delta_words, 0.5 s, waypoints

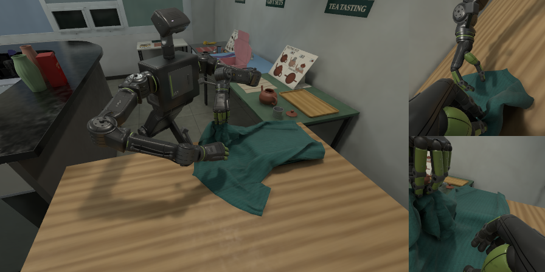R 40 582 601, 14 84 53, 95 -27 17, 30, tips 15 24 124, 20 69 125, 4 69 125, -13 70 121, -28 72 109. L 51 507 742, 1 100 0, 13 0 99, 0, tips 15 -37 125, 21 -52 126, 2 -51 126, -12 -47 122, -28 -49 110. Base. Camera 1488, -2 63 78, 100 3 0

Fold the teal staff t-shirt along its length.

R right 12 down 3 away 24 tipaway 6 cw 1 tipleft 5 close 1t499501500i500499500m501500499r500500500l500500500 L up 2 tipaway 0t505462481i498522490m503511494r500500500l500500500 B500500500
